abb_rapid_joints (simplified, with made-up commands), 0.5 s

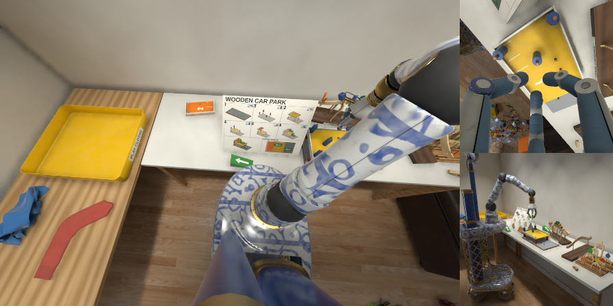R joints 47 22 6 102 -2 55 21, 395 -300 240, 1 0 -100, 49 -87 0, 23, tips 0 -21 145, 16 9 145, -16 9 145. Torso joints 525. Base. Camera -1 155 785, 40 3 -92, 7 -100 0
MoveAbsJ [47.2,22.0,6.4,102.4,-2.2,55.3,20.7], v10, fine, tool0;
g_MoveTo 22.6;
Set_thumb [0.0,-20.7,145.5];
Set_index [16.1,9.2,145.0];
Set_middle [-16.3,9.2,145.1];
Set_torso [524.5];
Set_base [0.0,0.0,0.0];

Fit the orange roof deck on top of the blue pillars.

MoveAbsJ [40.7,12.9,13.0,105.0,-2.2,61.9,12.2], v300, fine, tool0;
g_MoveTo 28.7;
Set_thumb [0.0,-22.8,147.0];
Set_index [19.5,10.9,146.7];
Set_middle [-19.6,10.8,146.8];
